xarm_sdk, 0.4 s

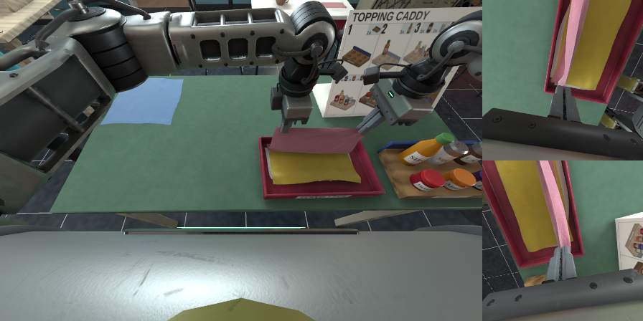R 382 -327 125, -1 7 -100, 100 2 0, 2. L 379 -115 132, 0 -7 -100, -100 -2 0, 2. Base. Head 0 62. Camera 104 0 462, 47 0 -88, 0 -100 0
right.set_servo_cartesian([381.9, -327.3, 125.0, -179.8, -4.0, 90.9])
right.set_gripper_position(15)
left.set_servo_cartesian([379.1, -114.9, 132.3, -180.0, -4.1, -89.0])
left.set_gripper_position(15)
base.move(0.0, 0.0, 0.0)
head.move(0.0, 62.0)

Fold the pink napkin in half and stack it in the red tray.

right.set_servo_cartesian([384.9, -327.3, 126.0, -179.8, -3.8, 90.9])
right.set_gripper_position(24)
left.set_servo_cartesian([382.1, -114.9, 133.3, -179.9, -4.1, -89.0])
left.set_gripper_position(24)
